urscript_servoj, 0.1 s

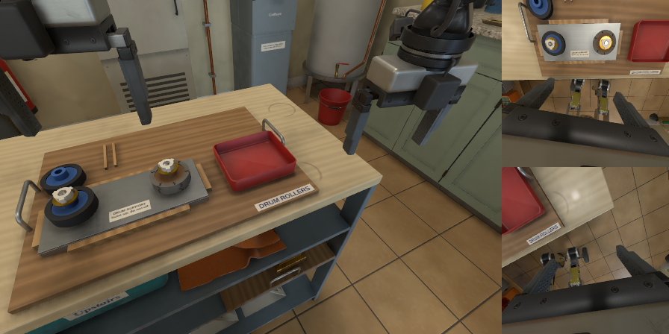R joints -26 128 32 116 -59 77 -139, 374 -277 163, 0 0 -100, 0 -100 0, 110. L joints 123 35 -95 102 -60 98 -112, 387 118 242, 0 0 -100, 0 -100 0, 110. Torso joints 308. Base. Camera 122 -16 386, 71 -14 -68, -19 -98 0
servoj([-0.4463, 2.2375, 0.5602, 2.0186, -1.0218, 1.3355, -2.4281]) # right
rq_move(0) # right
servoj([2.1542, 0.6035, -1.6597, 1.7787, -1.0489, 1.7099, -1.9502]) # left
rq_move(0) # left
set_torso([0.308])
set_base([0.000, 0.000, 0.0000])

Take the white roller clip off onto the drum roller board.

servoj([-0.4460, 2.2395, 0.5610, 2.0195, -1.0215, 1.3356, -2.4260]) # right
servoj([2.1558, 0.6071, -1.6586, 1.7838, -1.0487, 1.7090, -1.9484]) # left
set_base([0.012, 0.000, -0.0561])
